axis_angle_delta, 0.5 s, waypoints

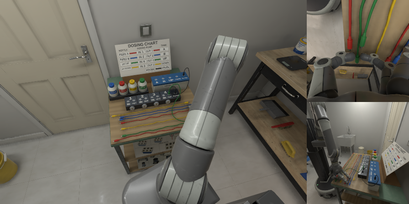R 363 -436 780, -1 -15 -99, 98 -21 2, 12, tips 0 -19 158, 30 125 157, 0 16 160, -30 125 157. Base. Head -28 50. Camera 8 121 1664, 57 -30 -77, -46 -89 0

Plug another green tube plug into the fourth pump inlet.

position: 0.0 0.0 -0.2; rotation: -0.63 -0.39 -0.67 0.1; gripper: 0.1; thumb: 0.0 0.7 0.0; index: 0.0 0.0 0.0; middle: 0.0 -0.7 0.0; ring: 0.0 0.0 0.0
